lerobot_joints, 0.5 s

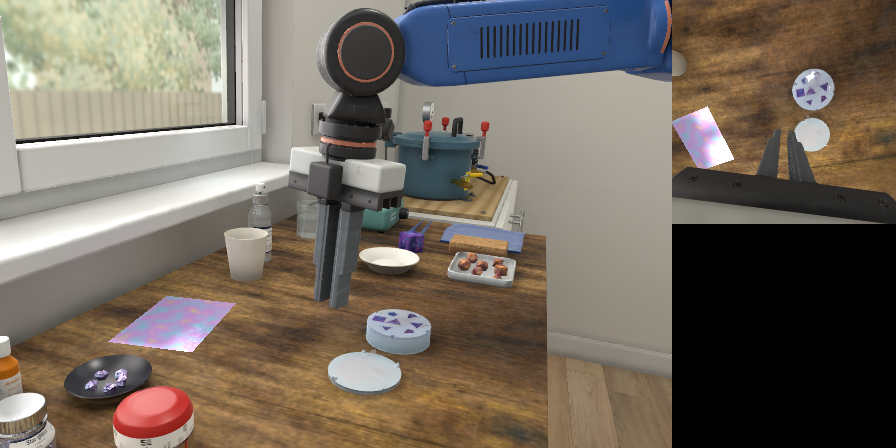R joints -75 20 77 -1 79 -43, 477 658 78, 3 6 -100, -89 -46 -5, 13. Camera -45 887 314, 88 -39 -26, -40 -92 4
{"j1.pos": -74.5, "j2.pos": 20.4, "j3.pos": 76.6, "j4.pos": -0.7, "j5.pos": 78.8, "j6.pos": -42.9, "grip.pos": 10}

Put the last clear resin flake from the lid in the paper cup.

{"j1.pos": -78.4, "j2.pos": 20.2, "j3.pos": 80.5, "j4.pos": 0.3, "j5.pos": 78.1, "j6.pos": -43.7, "grip.pos": 10}
